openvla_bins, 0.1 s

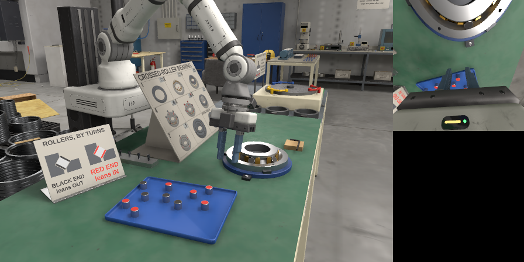R 82 66 797, -12 99 12, 84 17 -52, 32. Base. Camera 389, -1 -95 -31

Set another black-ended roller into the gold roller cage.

115 132 121 119 133 137 74 128 128 128
